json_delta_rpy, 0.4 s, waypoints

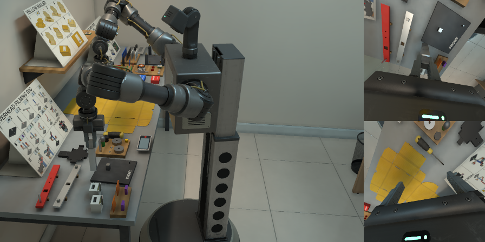R 420 -220 247, -1 0 -100, 78 62 -1, 110. L 464 190 194, 1 0 -100, -100 7 -1, 16. Base. Camera 338 1418 1002, -16 -85 -50, -99 16 4

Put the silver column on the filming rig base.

{"right": {"position": {"x": 0.2, "y": 0.4, "z": -0.1}}, "left": {"position": {"x": -25.9, "y": -54.0, "z": -10.4}, "rotation": {"roll": -0.1, "pitch": 0.3, "yaw": -11.8}, "grip": 0.00}}
